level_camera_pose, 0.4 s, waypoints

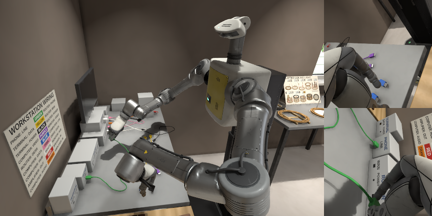R -298 663 969, -43 88 20, -39 1 -92, 5, tips 16 36 134, 17 65 135, 7 49 68, -11 47 60. L -53 634 556, -8 100 4, -46 0 -89, 19, tips 15 -26 134, 17 -75 135, 7 -47 80, -11 -43 71. Base. Camera 776, 1 42 91, 100 -1 0
R425666492457588520461501408005t500500500i500500500m500500500r500500500 L487658389492600504454500411019t500500500i500500500m500500500r500500500 B500500500

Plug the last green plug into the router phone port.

R416666486453588500500500400000t504525490i504476489m500499500 L487659389492600504454500411019m499500499
